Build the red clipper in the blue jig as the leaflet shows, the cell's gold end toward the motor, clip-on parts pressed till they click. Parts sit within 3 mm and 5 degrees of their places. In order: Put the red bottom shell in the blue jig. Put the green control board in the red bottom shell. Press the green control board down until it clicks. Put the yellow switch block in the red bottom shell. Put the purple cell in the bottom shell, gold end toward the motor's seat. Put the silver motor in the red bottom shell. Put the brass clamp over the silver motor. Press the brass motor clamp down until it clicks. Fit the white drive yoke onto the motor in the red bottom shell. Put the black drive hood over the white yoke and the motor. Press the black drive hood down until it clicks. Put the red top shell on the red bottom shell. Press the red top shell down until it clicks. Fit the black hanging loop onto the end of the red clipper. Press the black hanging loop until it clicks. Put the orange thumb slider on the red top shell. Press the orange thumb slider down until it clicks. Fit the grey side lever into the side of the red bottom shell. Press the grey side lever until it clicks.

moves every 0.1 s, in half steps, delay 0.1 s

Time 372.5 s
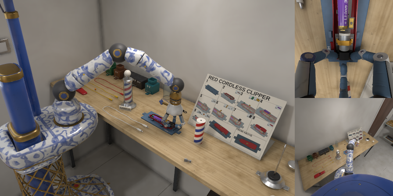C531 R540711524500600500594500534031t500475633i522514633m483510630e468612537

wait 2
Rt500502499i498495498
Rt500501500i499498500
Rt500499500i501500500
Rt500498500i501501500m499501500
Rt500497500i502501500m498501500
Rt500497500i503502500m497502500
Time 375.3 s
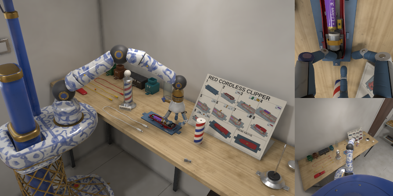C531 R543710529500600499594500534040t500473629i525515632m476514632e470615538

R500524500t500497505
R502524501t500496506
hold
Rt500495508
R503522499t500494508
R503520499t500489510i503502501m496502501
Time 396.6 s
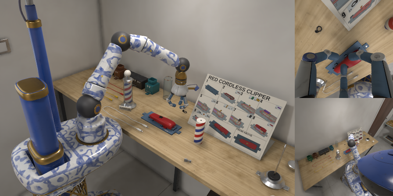C531 R544691543500600501457501410027t500478632i518511632m481511632e470596536

R416500556499490502500
R456502554499490502500
R502508550501492503500
R572530547501492503500
R629554542500490500500
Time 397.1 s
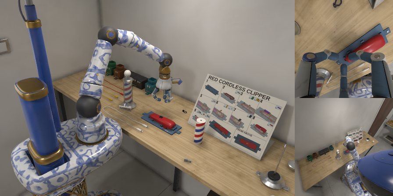C531 R527692558500600500465500406027t500478632i518511632m481511632e458593538

R657576530500492500500
R652582519503496499500
R602562507
R543534501504498498500
R511512498
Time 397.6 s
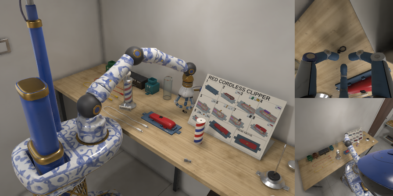C531 R561709566498600499470499405027t500478632i518511632m481511632e487620545

hold
R503500499
hold
hold
hold
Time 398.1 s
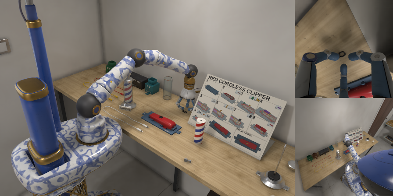C531 R562710566499600500471500404027t500478632i518511632m481511632e489622545

hold
hold
R497514505500498500500
R494528508500496500500
R495534507
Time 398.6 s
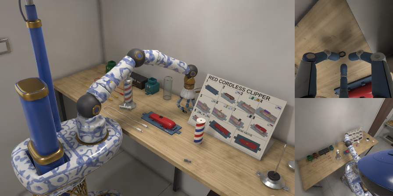C531 R562711566500600500472500404027t500478632i518511632m481511632e489622545

R499530502
R498518499
hold
R500500500
hold
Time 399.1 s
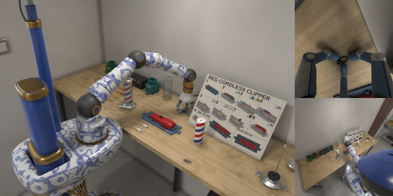C531 R561717567500600500473500404027t500478632i518510632m481511632e489625546

R500500500
hold
R500502500i501501501
hold
R500500500
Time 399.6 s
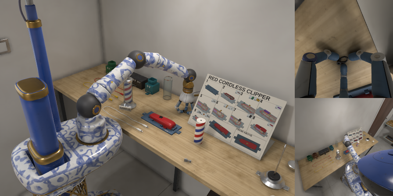C531 R561717567500600500473500404027t500478632i518511632m481511632e489625546

hold
Ri502501501
hold
hold
hold
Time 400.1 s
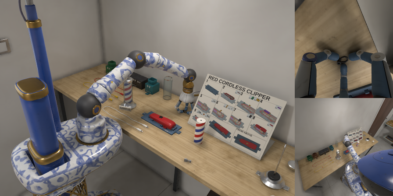C531 R561717567500600500473500404027t500478632i518511632m481511632e489625546

hold
hold
hold
Rt500504500i498498501m503498500
Rt500505500i496498500m504498500
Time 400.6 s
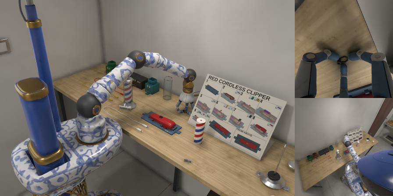C531 R561717567500600500473500404027t500478632i519511632m481511632e489625546

Ri496498500m504498500
Rt500504500i496498500m504498500
Ri496498500m504498500
Rt500500499i499499499m501499499
Rt500501499i497498498m503498498
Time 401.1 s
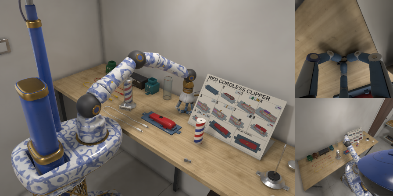C531 R561717567500600500473500404016t500485632i514508632m486508633e489625546

hold
R500496500m503498498
R500484500t500502499
R498466499500498500500
R494442501500490500500
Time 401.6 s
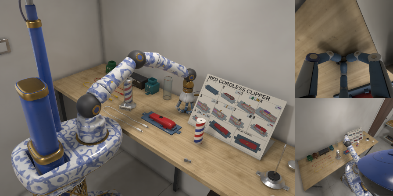C531 R561716567500600500473500404015t500484632i513508632m487507632e489624546

R485434504500478500500
R468452507500454500500
R453474512500430500500
R443490512500412500500
R438498509500404500500
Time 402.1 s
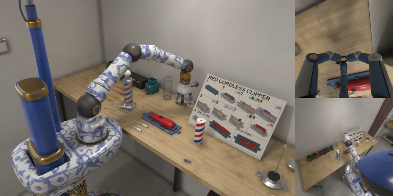C531 R555704569500600501506501400015t500484632i513508632m487507632e483613544

R436500505500402500500
R438498501500400500500
R440498500500400500500
R440498495500402500500
R441500491500402500500
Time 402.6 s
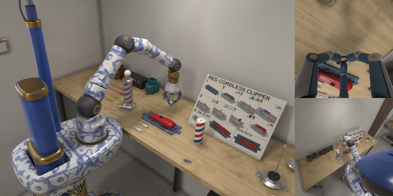C531 R539703570501600501583500444015t500484632i513508632m487507632e475601538

R441500487500402500500
R444498483499400502500
R444498479499400502500
R444500476500402500500
R443500473500402500500
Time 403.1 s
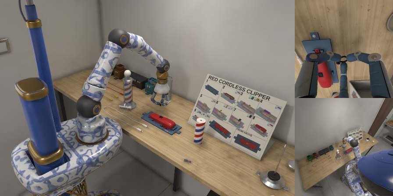C531 R523703566500600501595499533015t500484632i513508632m487507632e470591528

R444498469499402502500
R449498468499408502500
R459500472499422502500
R470502477499444502500
R483508486499468502500
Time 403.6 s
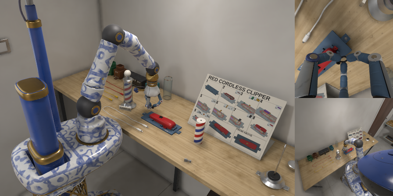C531 R509703558500600501537499593015t500484632i513508632m487507632e466584517

R493512495500486500500
R500508500
Ri498497499m502499499
hold
hold
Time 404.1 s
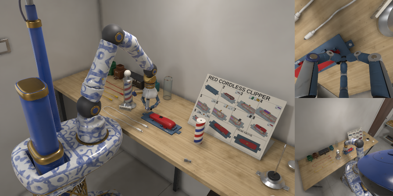C531 R507705556500600501523499597015t500484632i513508632m487507632e466584516

hold
hold
hold
hold
hold
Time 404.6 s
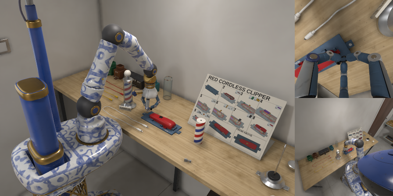C531 R507705556500600501523499597015t500484632i514507632m487508632e466584516

hold
hold
hold
hold
hold
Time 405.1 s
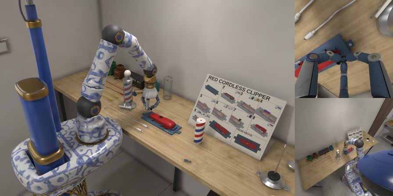C531 R507705556500600501523499597015t500484632i514507632m487508632e466584516

hold
hold
hold
hold
hold
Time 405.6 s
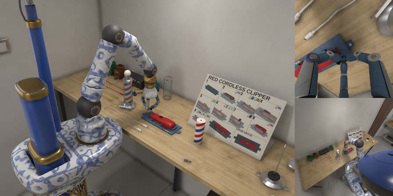C531 R507705556500600501523499597015t500484632i514507632m487508632e466584516

Rt500503498i497498498m501498500
hold
hold
Rm503498498
hold
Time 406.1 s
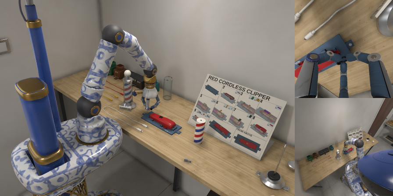C531 R507705556500600501523499597015t500485631i513507632m486507633e466584516

hold
hold
hold
hold
hold
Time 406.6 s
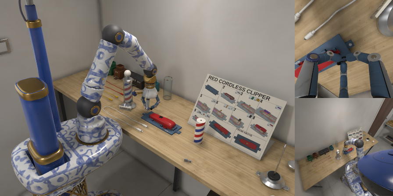C531 R507705556500600501523499597015t500485631i513507632m486507633e466584516

hold
hold
Rt500501500i497499498m504497497
hold
hold
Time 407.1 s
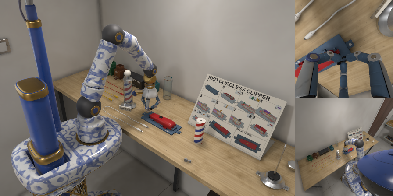C531 R507705556500600501523499597015t500485631i513507632m486507633e466584516

hold
Rt500502499i498499499m503499498
Ri498499500
Rt500499501i502501502m499502502
Rt500501500i499499500m502500500
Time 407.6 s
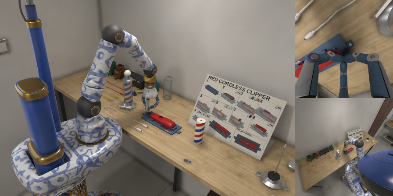C531 R507705556500600501523499597008t500487631i510506630m490505630e466584516

Rt500499501i501500501m499501501
Rt500500501i501501501m498501501
Rt500498501i503502501m496502501
Rt500493501i507505501m492504501
R500500500500502500500t500487501i512507501m488507501
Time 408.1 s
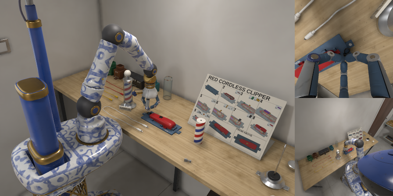C531 R507705556500600501523499597011t500486632i512507632m488507632e466584516

R501500503500504500500t500486501i513507500m487507500
R500500507500506500500t500490501i509505500m491505500
R499500509500510500500t500495500
R499500509500510500500t500499499
R500500510500510500500
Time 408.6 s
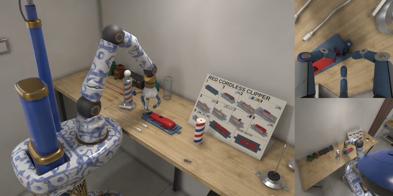C531 R507705557500600501528499596043t500470634i526515633m474515632e466584517

R500500510500512500500
R500500510500512500500
R500500510500510500500
R500504507500508500500
R501512506500506500500
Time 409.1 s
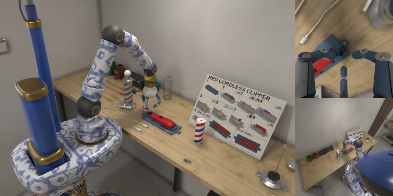C531 R507705560500600500537500593044t500470633i526515633m474515633e466585519

R501528503
R501546503
R500544500
R500530500
R498514499
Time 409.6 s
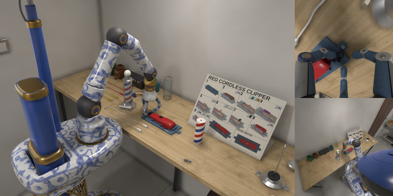C531 R507714561500600500540500592044t500470633i526515633m474515633e469589524

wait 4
R500500500
R500502500
hold
R500500500
hold
hold
Rt500499500m500501501
hold
hold
Rt500501500i497498500m503499500
R500500500t500507500i492495500m507496500
Rt500510500i491495500m509495500
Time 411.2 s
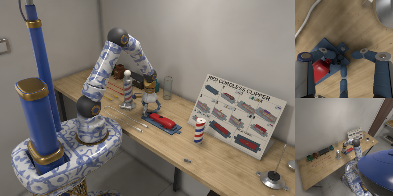C531 R507715561500600500540500592044t500469632i526515633m475515632e470589525

Rt500505500i495498500m504497500
Rt500503500i497498500m504498500
Rt500502500m502499500
Rt500503500
Rt500500499i498499499
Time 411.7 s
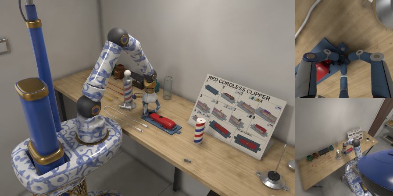C531 R507716561500600500540500592025t500478632i518510633m483510632e470590525

Rt500501499i496498498m504497498
Rt500501499
hold
Rt500501501i502501501m498502501
Rm497502502
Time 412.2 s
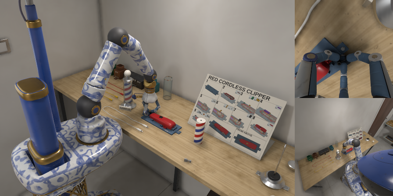C531 R507716561500600500540500592018t500480631i514508631m486507631e470590525

hold
hold
R500500500500496500500
R501500503500492500500
R499500504500490500500
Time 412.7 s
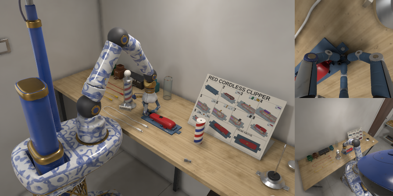C531 R507716561500600500539500592022t500481632i516509632m484509632e470590525

R498500503500490500500
R499500502500492500500
Rm499501500
R499500502500498500500
hold
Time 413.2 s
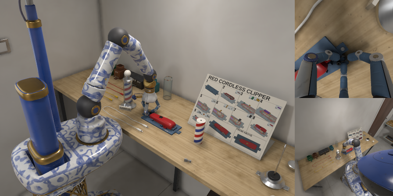C531 R506716561500600500532500595022t500481632i516509632m484509632e471590524

hold
hold
Rt500505500i496498500m504498500
hold
Rm504498500
Rt500500499i499499499m501499499
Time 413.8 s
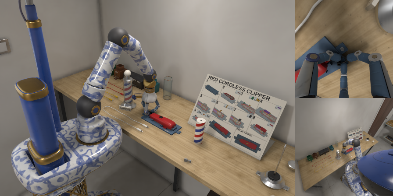C531 R506716561500600500532500595016t500485632i514508632m485509632e471590525

Rt500501498i497498498m503498497
hold
Rt500502499m503498498
Rt500502500i498499499m502499500
R500498500500502500500
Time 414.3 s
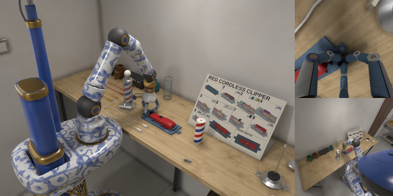C531 R506716561500600500532500595015t500484632i512507632m486508632e471590525

R500498500500508500500m502498499
R500500500500516500500
R501500498500526500500
R501500498500530500500
R500500500500530500500
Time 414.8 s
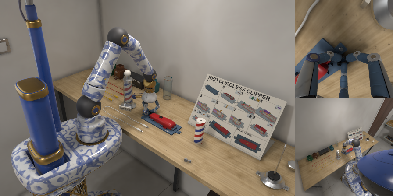C531 R506715561500600500542500591014t500485632i512507632m486508632e470590525

R500500500500522500500
hold
hold
Rt500501499i499499499m501498499
Rt500501500i499500500m500499500
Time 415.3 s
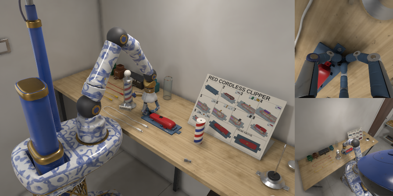C531 R506716561500600500556500583014t500485632i512507632m486508632e469590526

Rt500499500i501500500m499500500
Rt500498500i501501500m499501500
Rt500497500i502501500m498501500
Rt500496500i504503500m497502500
hold
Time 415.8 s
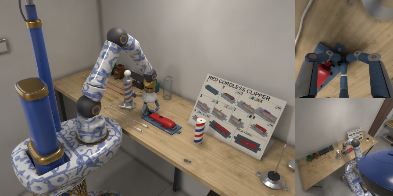C531 R506716561500600500556500583018t500482632i514508632m485509632e469590526

hold
hold
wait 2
R500500500500494500500
R500500500500486500500
R500500500500478500500
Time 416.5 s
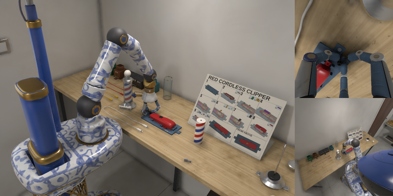C531 R506716561500600500554500584024t500480632i517510632m483510632e469590526

R498500499500474500500
R498500499500476500500
R498500499500480500500m499501500
R500500500500488500500
hold
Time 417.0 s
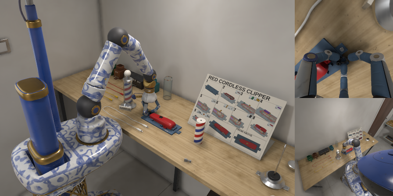C531 R506716561500600500536500593024t500480632i517510632m483510632e470590525

hold
Rt500503500i498499500m502498500
Rt500505500i496498500m504497500
hold
Rt500504500i496498500m504498500
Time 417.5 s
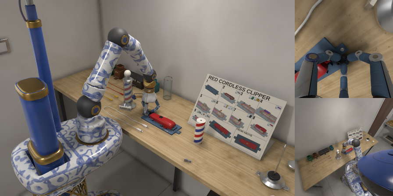C531 R506716561500600500534500594018t500483632i514509632m484509632e470590524

Rt500499500i499499500m501499500
Rt500501499i498498498m503498498
hold
Rt500503499i497498498m503498498
R500498500
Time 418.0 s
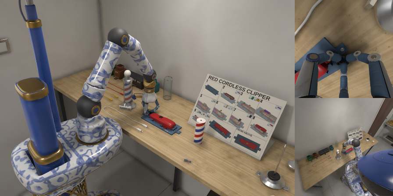C531 R506716561500600500534500594015t500484632i513507632m486508632e470590525

R500484500
R500468500
R499452497
R500446493499496502500
R499462473497488501500
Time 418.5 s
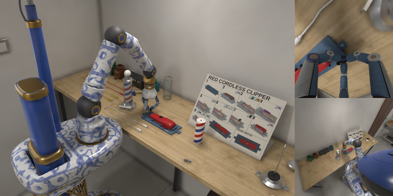C531 R506708561500600500534500594015t500485632i513507632m486508632e468587521

R499486458497482501500
R499502466499484502500
R501506484
R501506496498498499500
hold
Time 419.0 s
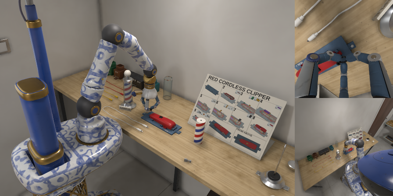C531 R506705554499600499524501597015t500485632i513507632m486508632e466584516

hold
hold
R496512499500504500500
R494524498500508500500
R496528499
